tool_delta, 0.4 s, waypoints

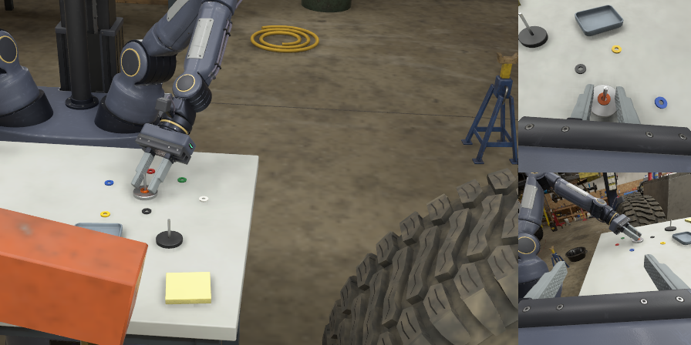R -576 734 1574, 100 7 5, 4 13 -99, 110. L -204 842 1461, -39 62 -68, -87 0 49, 30. Camera 866, 2 48 88, 100 -3 0

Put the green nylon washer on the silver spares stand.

R500500500 L512494468
